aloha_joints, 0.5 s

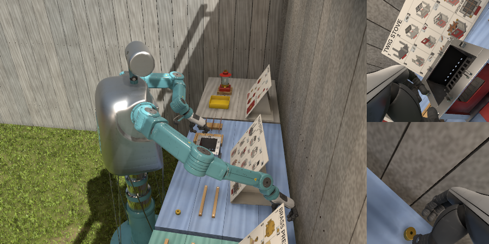R joints 73 68 -96 63 67 -31 45, 521 -604 62, 0 0 -100, 86 -50 0, 38, tips 15 20 125, 24 73 126, 6 74 125. L joints 83 16 -98 125 34 -94 74, 383 8 158, 14 24 -96, -86 51 0, 17, tips 17 -24 107, 17 -70 108, 6 -43 74. Torso joints 359. Base. Camera -147 -1364 1073, 26 83 -50, 95 -32 -3
[1.442, 0.283, -1.717, 2.180, 0.592, -1.645, 1.285, 0.18, 0.017, -0.024, 0.107, 0.017, -0.070, 0.108, 0.006, -0.043, 0.074, 1.274, 1.186, -1.682, 1.095, 1.163, -0.542, 0.780, 0.40, 0.015, 0.020, 0.125, 0.024, 0.073, 0.126, 0.006, 0.074, 0.125, 0.359, 0.000, 0.000, 0.000]

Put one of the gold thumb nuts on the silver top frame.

[1.443, 0.283, -1.716, 2.181, 0.593, -1.645, 1.285, 0.18, 0.017, -0.024, 0.107, 0.017, -0.070, 0.108, 0.006, -0.043, 0.073, 1.214, 1.138, -1.683, 1.023, 1.163, -0.479, 0.791, 0.40, 0.015, 0.020, 0.125, 0.024, 0.073, 0.126, 0.006, 0.074, 0.126, 0.359, 0.000, 0.000, 0.000]
